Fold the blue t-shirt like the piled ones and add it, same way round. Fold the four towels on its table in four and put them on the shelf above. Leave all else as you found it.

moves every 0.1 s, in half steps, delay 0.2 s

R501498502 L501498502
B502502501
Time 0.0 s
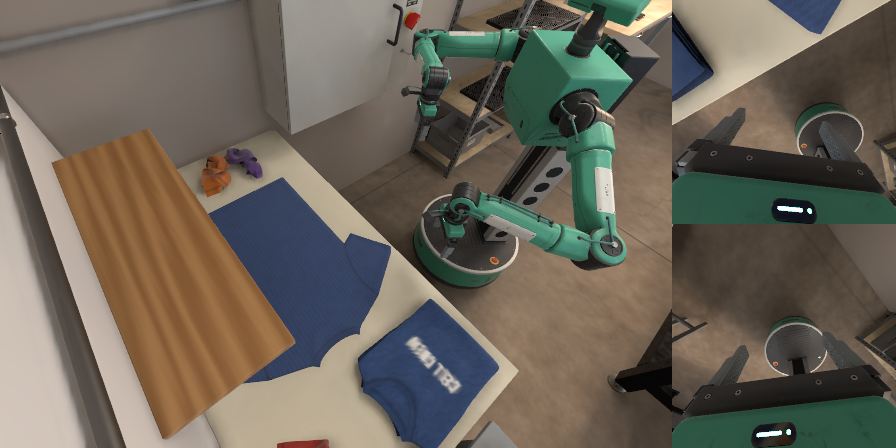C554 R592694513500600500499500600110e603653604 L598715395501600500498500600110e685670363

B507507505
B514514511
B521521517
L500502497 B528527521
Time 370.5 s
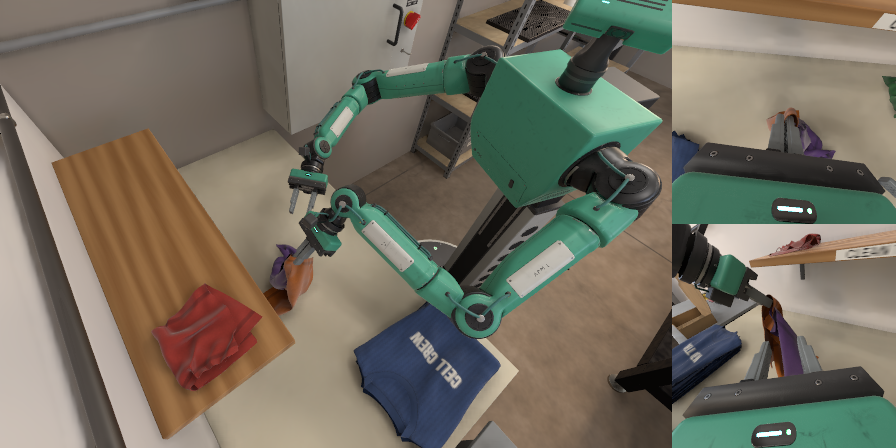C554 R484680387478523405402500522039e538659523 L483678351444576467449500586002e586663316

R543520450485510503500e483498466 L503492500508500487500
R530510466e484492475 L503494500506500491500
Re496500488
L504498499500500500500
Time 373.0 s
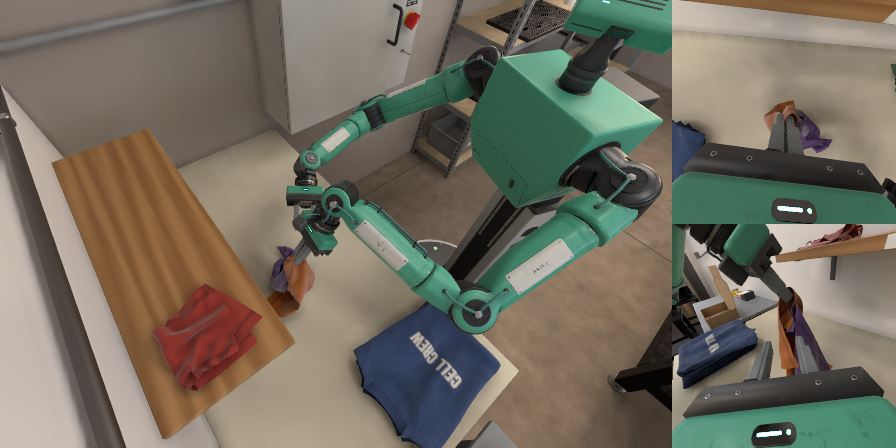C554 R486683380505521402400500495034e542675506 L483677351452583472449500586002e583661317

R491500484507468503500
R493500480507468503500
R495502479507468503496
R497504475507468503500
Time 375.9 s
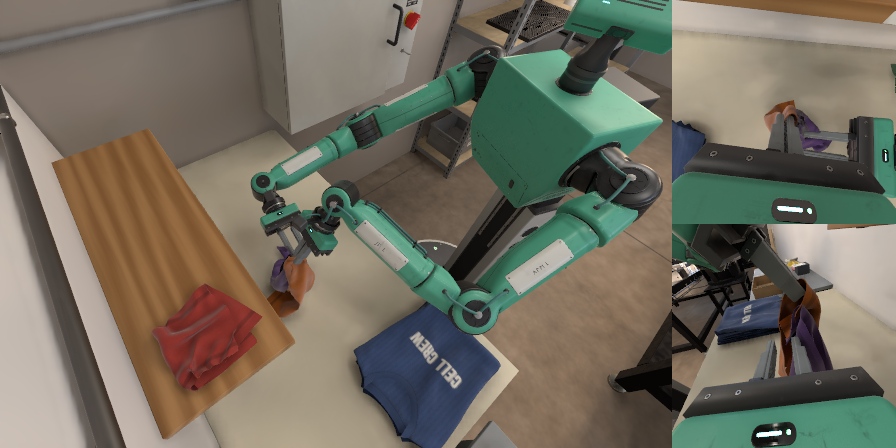C554 R484688364551531420416500446023e532659462 L483677350452583472449500586002e583661317

R506498498e497490492
hold
hold
hold
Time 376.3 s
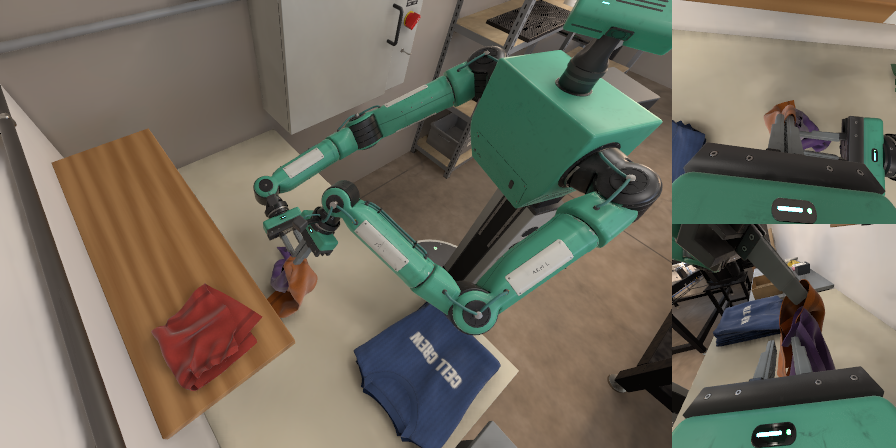C554 R485689362551531420416500446023e531659463 L483677350452583472449500586002e583661317

hold
R506498505500500500503
R507496510
R509496513
R510496510500502500500
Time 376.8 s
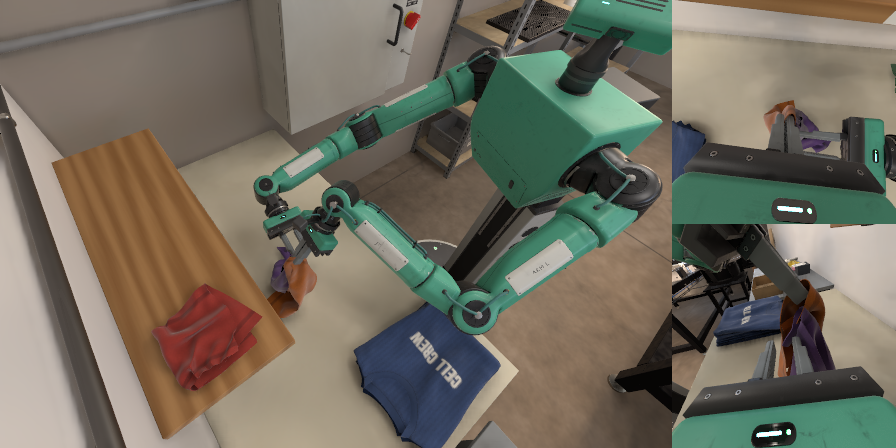C554 R486689363551531420416500446026e531660464 L483677350452583472449500586002e583661317

R511496505500508500500
R508498501498516501500
R509500499498518501500
R510498497500516500500
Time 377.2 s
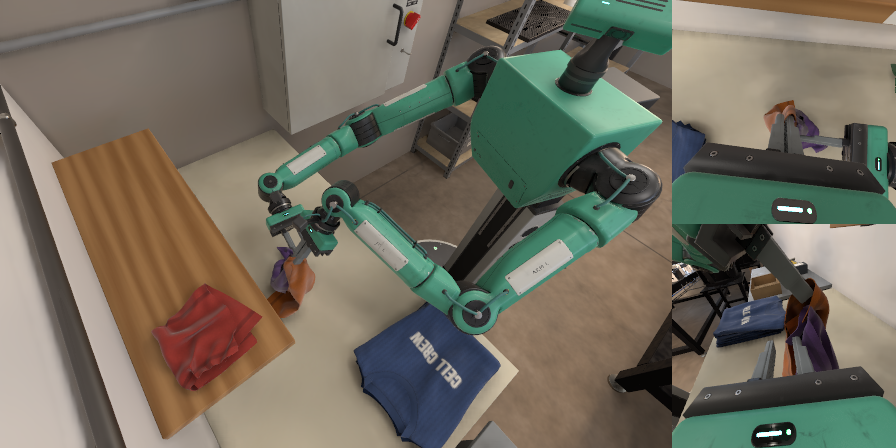C554 R487688364548531418414500450026e532662469 L483677350452583472449500586002e583661317

R510498493500512500500
R510500493500510500500
hold
R503498500
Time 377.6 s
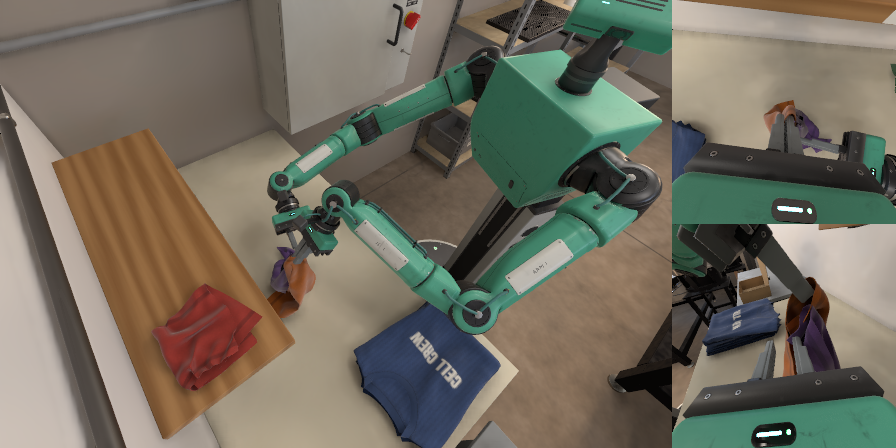C554 R489689363538531413408500460026e534668477 L483677350452583472449500586002e583661317

hold
hold
R503498500500502500500
hold
R502496503498502501500 L503498500498502501500
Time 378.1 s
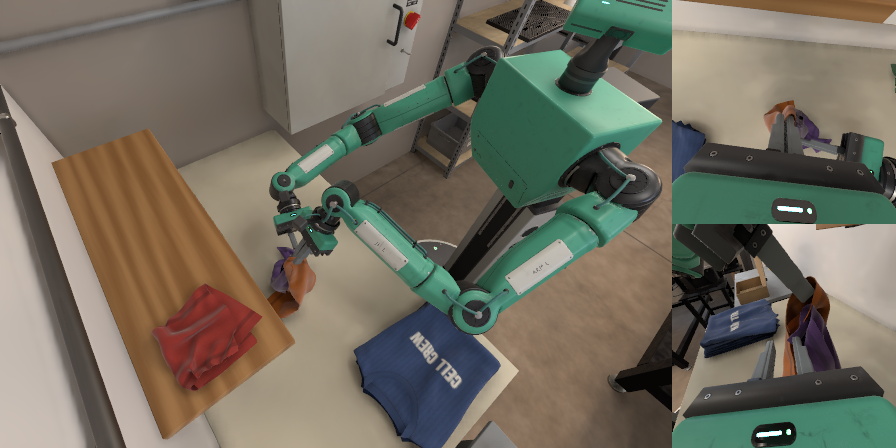C554 R489689363537531413408500461026e534668478 L483677350452583472449500586002e583661317

R499492513497508500500 L501500502496514505500
R496490522496516498503 L501500504497524510500
R496490525493522497500 L501500504497528512500
R498490524494522499500 L500500503494530512500e523502471
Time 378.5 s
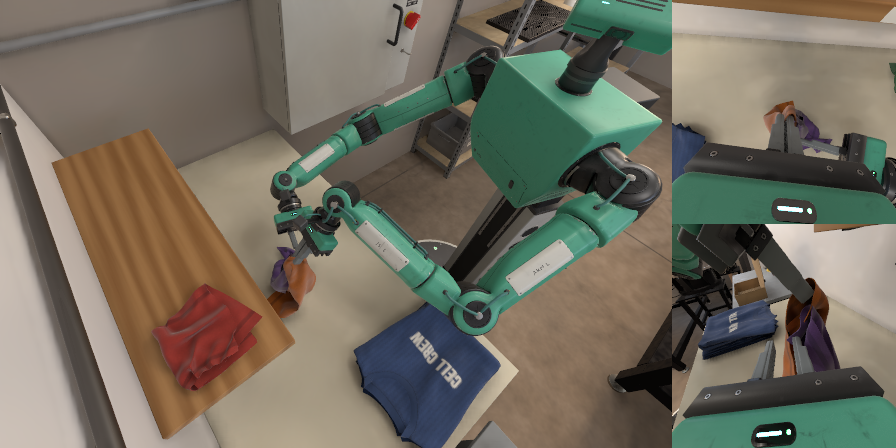C554 R488688364533530410406500466026e535670483 L483678351448581474455500589002e586662315

R499496523494526499500 L500502503495528511500
R501496522494530499500e518516556 L500502503498526511500
R504498522494532499500 L501504504500526510500
R505494521496532501500 L499500506500526510500
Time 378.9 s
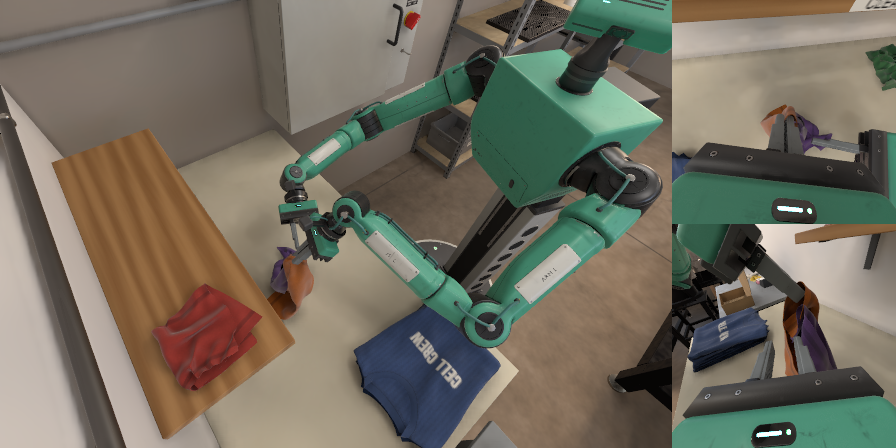C554 R487687369516526405401500483029e539674495 L483678351437576483474500597002e591663309

R510498520496532501500 L498500504498524511500
R510496520496532501500 L498502504498526511500
R511498519494532499500 L500502503500526510500
R511496515494528499500 L500502503500522510500
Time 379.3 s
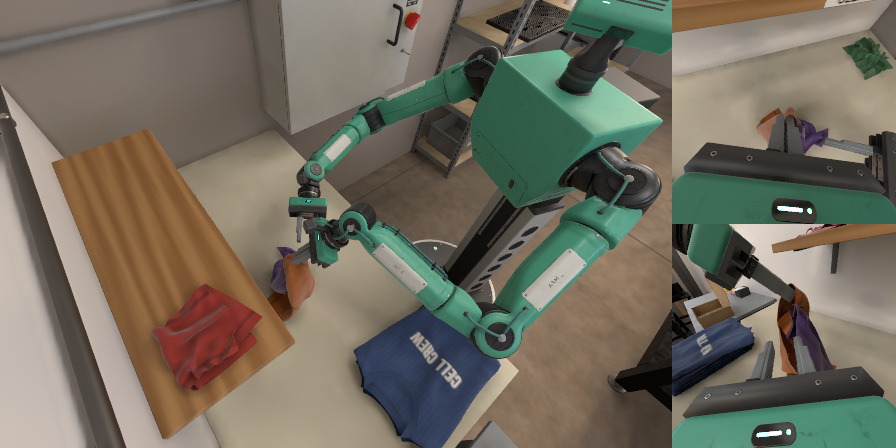C554 R488687374493523403400500508029e542675507 L482679352430571495492500600002e596665304

R509496509496516501500 L501500502500512507500
R505496504
L501498502500502500500
hold
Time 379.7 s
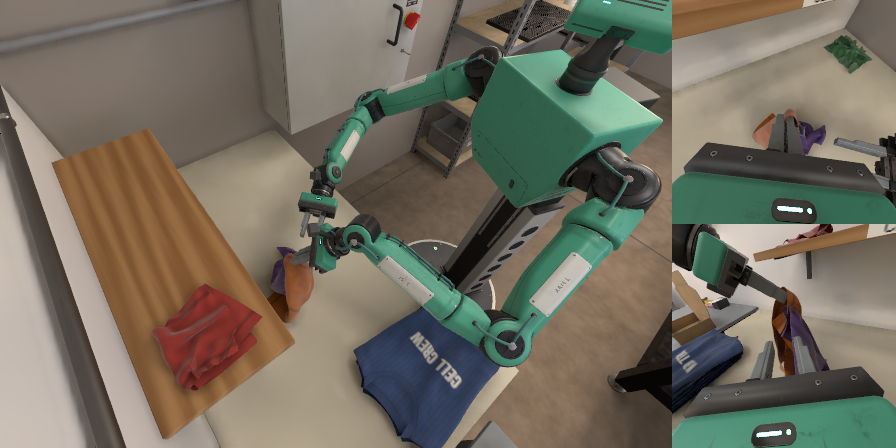C554 R489687376477520405403500524029e542671513 L482680353426567504505500600002e599665302

hold
hold
hold
hold
